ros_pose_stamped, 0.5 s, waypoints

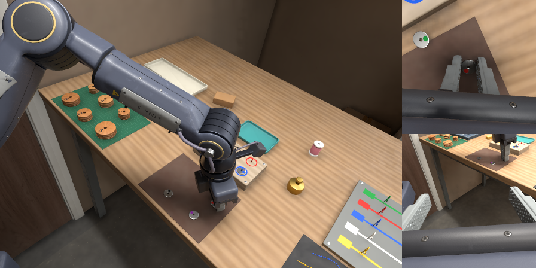R 463 -26 147, -20 94 -26, 98 22 2, 110. L 534 395 16, 16 7 -98, 38 -93 0, 21. Camera 471 54 536, 0 73 -69, 99 11 12
right_pose: {position: {x: 0.4627, y: -0.0260, z: 0.1473}, orientation: {x: -0.490, y: -0.623, z: -0.389, w: 0.470}}
right_gripper: {position: 0.1100}
left_pose: {position: {x: 0.5343, y: 0.3955, z: 0.0156}, orientation: {x: -0.977, y: -0.193, z: -0.086, w: 0.017}}
left_gripper: {position: 0.0209}

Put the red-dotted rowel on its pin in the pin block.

right_pose: {position: {x: 0.4626, y: -0.0258, z: 0.1474}, orientation: {x: -0.490, y: -0.623, z: -0.389, w: 0.470}}
left_pose: {position: {x: 0.5470, y: 0.4170, z: 0.0456}, orientation: {x: -0.978, y: -0.192, z: -0.084, w: 0.016}}
left_gripper: {position: 0.0128}
